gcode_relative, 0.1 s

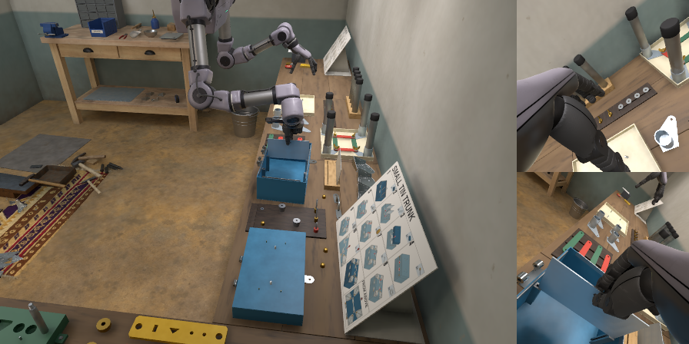R 387 -295 951, 1 10 -99, 0 99 11, 0, tips 16 41 124, 21 52 126, 5 52 125, -12 43 56, -28 40 51. L 424 292 1048, 0 0 -100, -100 0 0, 96, tips 15 12 123, 26 -105 124, 5 -106 125, -16 -106 122, -40 -102 103. Base. Camera 427 -1549 1623, -11 83 -55, 99 13 0

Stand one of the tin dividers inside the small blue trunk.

T1 G91 G1 X-0.8 Y0.3 Z0.7 A0.0 B-0.4 C0.5 S0.0
